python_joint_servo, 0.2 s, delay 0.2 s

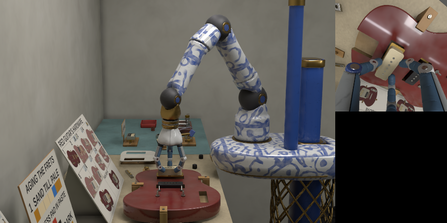R joints -37 29 2 115 -6 38 -47, 392 246 91, 2 -4 -100, 1 100 -4, 41, tips 0 -31 147, 23 15 145, -23 15 145. Torso joints 591. Base. Camera 387 1869 600, 1 -98 -19, -100 -1 -1
arm.servo_j([-0.643, 0.501, 0.028, 1.999, -0.099, 0.657, -0.819])
arm.gripper.move(0.041)
arm.move_thumb(0.000, -0.031, 0.147)
arm.move_index(0.023, 0.015, 0.145)
arm.move_middle(-0.023, 0.015, 0.145)
torso.move(0.591)
base.move(0.000, 0.000, 0.000)

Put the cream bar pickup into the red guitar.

arm.servo_j([-0.638, 0.508, 0.030, 2.010, -0.104, 0.638, -0.831])
arm.gripper.move(0.026)
arm.move_thumb(0.000, -0.024, 0.144)
arm.move_index(0.019, 0.011, 0.144)
arm.move_middle(-0.019, 0.011, 0.143)
